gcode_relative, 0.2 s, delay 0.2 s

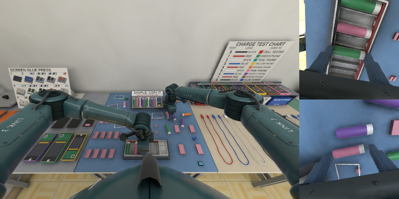R 570 -128 27, 0 0 -100, -98 -18 0, 80. L 340 27 45, 1 0 -100, 100 0 1, 65. Base. Head 0 41. Camera 113 0 565, 75 0 -66, 0 -100 0

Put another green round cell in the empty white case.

T1 G91 G1 X0.0 Y0.0 Z0.0 A0.0 B0.0 C0.0 S62.5
T2 G91 G1 X0.0 Y0.0 Z0.0 A0.0 B0.0 C0.0 S79.5
